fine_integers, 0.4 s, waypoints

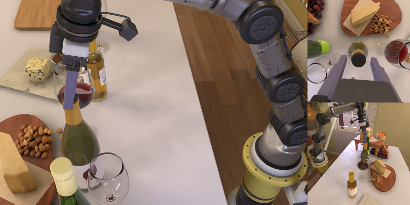R 516 41 308, 25 0 -97, 0 -100 0, 48. Camera 415 503 754, -9 -68 -72, -99 10 3
51578,4100,30762,-31174,-62,-3880,4756

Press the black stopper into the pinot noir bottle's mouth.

49138,3931,35004,-31178,-63,-3862,7956
